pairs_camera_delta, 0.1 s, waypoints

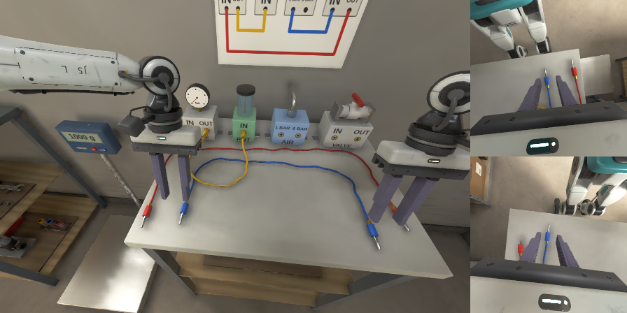R 332 130 403, -3 88 47, -99 -8 9, 40. L -142 88 441, -3 88 47, -100 -7 7, 40. Base. Head 0 46. Camera 454, 0 -70 -72

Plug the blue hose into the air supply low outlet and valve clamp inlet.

R: position x=+0 y=-1 z=+0 | L: position x=+2 y=+2 z=+2 rotation rx=-0.3 ry=+0.2 rz=-0.1 | base forward=+0 left=+0 turn_left=+0.0 | head pan=+0.1 tilt=+0.0
